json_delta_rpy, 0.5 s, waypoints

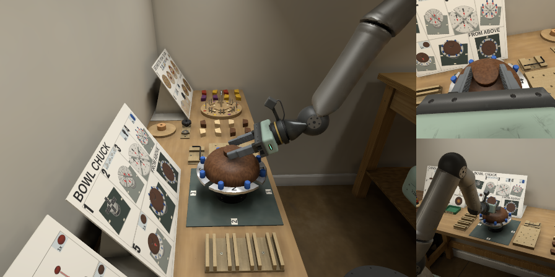R 654 -83 162, 90 -11 -43, -13 -99 0, 54. Base. Camera 715 541 556, 1 -87 -50, -100 0 -2

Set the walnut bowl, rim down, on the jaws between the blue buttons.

{"arm": {"position": {"x": -39.6, "y": 5.3, "z": 30.0}, "rotation": {"roll": 0.4, "pitch": 0.6, "yaw": 0.0}, "grip": 1.00}, "base": {"forward": 0.0, "left": -0.3, "turn_left": 0.0}}
